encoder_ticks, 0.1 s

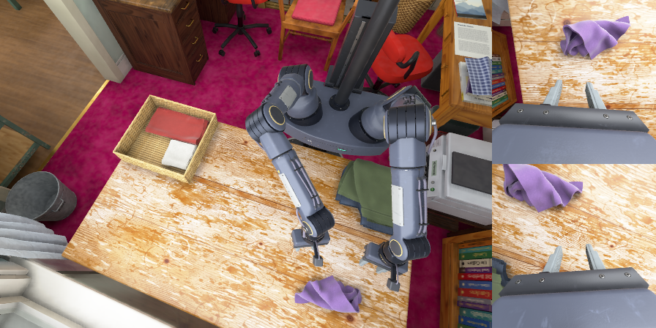R joints -4 66 33 67 -59 60 25, 614 2 933, 20 7 -98, 42 -91 2, 46. L joints -32 62 -59 80 41 48 -34, 605 221 942, 21 0 -98, -9 -100 -2, 46. Torso joints 566. Base. Camera 750 -135 1837, -38 -17 -91, -33 94 -4
2008,2798,2420,2815,1375,2729,2337,46,1688,2751,1378,2960,2518,2592,1660,46,566,0,0,2048

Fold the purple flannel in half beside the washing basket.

2008,2798,2420,2814,1375,2729,2337,46,1701,2771,1403,2930,2505,2598,1625,46,566,0,0,2048
